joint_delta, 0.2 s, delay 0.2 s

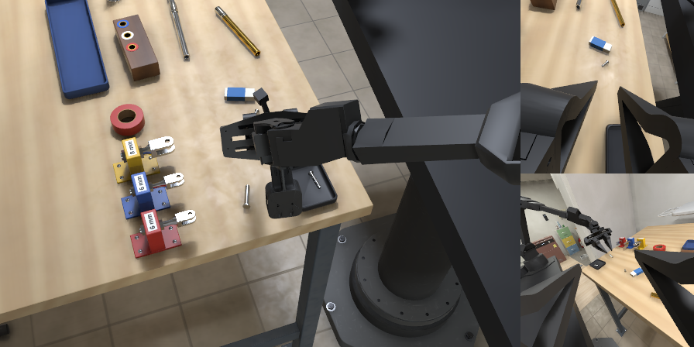R joints 39 -22 169 160 54 13, 257 -233 194, 56 83 -7, 83 -56 -3, 66. L joints 38 32 90 59 46 85, 412 34 83, -7 -73 -68, -100 8 1, 26. Camera 559 609 789, -13 -57 -81, -98 22 1

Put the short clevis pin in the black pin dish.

L537631292353586599500
